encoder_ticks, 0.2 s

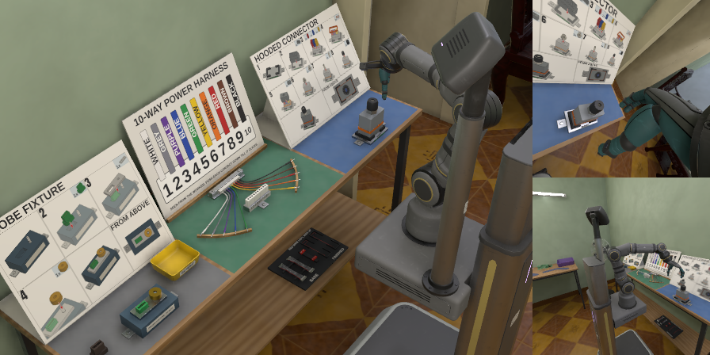R joints 13 -23 -10 118 -29 56 45, 344 -189 209, 0 0 -100, 53 -84 0, 70, tips 12 -2 104, 18 81 105, 4 80 105. Torso joints 417. Base. Camera -548 1381 1372, 50 -58 -64, -77 -63 -2
2199,1783,1939,3393,1719,2688,2556,70,12,-2,104,18,81,105,4,80,105,417,0,0,2048

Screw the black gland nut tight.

done
